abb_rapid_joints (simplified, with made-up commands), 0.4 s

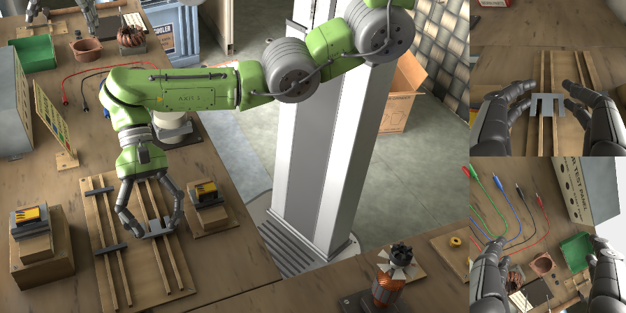R joints 42 -29 88 67 122 150 119, 390 -454 174, 19 -8 -98, 73 -65 20, 126, tips 18 -74 147, 18 74 147, -18 74 147, -18 -74 147. L joints -34 -5 56 42 89 125 -37, 520 124 37, 27 69 -67, 93 -37 1, 40, tips 18 30 146, 18 -27 145, -18 -35 147, -18 35 147. Torso joints 742. Base. Camera 756 615 695, -48 -56 -68, -76 65 0
T_ROB_R: MoveAbsJ [42.3,-29.0,87.7,66.6,122.5,150.3,119.2], v10, fine, tool0;
T_ROB_R: g_MoveTo 126.1;
T_ROB_R: Set_thumb [18.4,-73.8,146.7];
T_ROB_R: Set_index [18.4,73.6,146.7];
T_ROB_R: Set_middle [-18.4,73.6,146.7];
T_ROB_R: Set_ring [-18.4,-73.6,146.7];
T_ROB_L: MoveAbsJ [-33.5,-5.4,55.8,41.9,89.1,124.6,-36.8], v10, fine, tool0;
T_ROB_L: g_MoveTo 40.3;
T_ROB_L: Set_thumb [18.4,29.8,145.9];
T_ROB_L: Set_index [18.4,-26.5,145.4];
T_ROB_L: Set_middle [-18.4,-35.1,146.6];
T_ROB_L: Set_ring [-18.4,34.8,146.8];
Set_torso [742.4];
Set_base [0.0,0.0,0.0];

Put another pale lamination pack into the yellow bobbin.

T_ROB_R: MoveAbsJ [42.3,-29.2,87.7,66.7,122.5,150.4,119.1], v10, fine, tool0;
T_ROB_L: MoveAbsJ [-33.6,-11.7,65.9,44.3,83.8,131.5,-45.8], v150, fine, tool0;
T_ROB_L: g_MoveTo 49.2;
T_ROB_L: Set_thumb [18.4,32.8,146.5];
T_ROB_L: Set_index [18.4,-32.0,146.1];
T_ROB_L: Set_middle [-18.4,-30.1,146.7];
T_ROB_L: Set_ring [-18.4,30.8,146.8];
